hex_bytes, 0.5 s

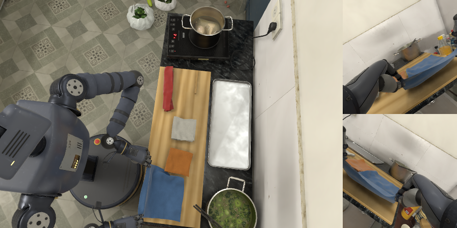R -126 1165 -110, 49 85 17, 86 -50 4, 0, tips 14 39 125, 17 48 125, 7 45 62, -10 43 56, -22 42 51. L -101 1166 115, 44 85 -30, -83 51 22, 0, tips 15 -40 125, 16 -52 126, 7 -45 63, -10 -43 56, -22 -42 51. Base. Camera 2007, 1 95 31, 100 -1 0

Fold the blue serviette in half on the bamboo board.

802A056FBAFC80C8EBFFF8008008008008008008008008008008008008008008008075FE70053E83F713FFF800800800800800800800800800800800800800800800800800800
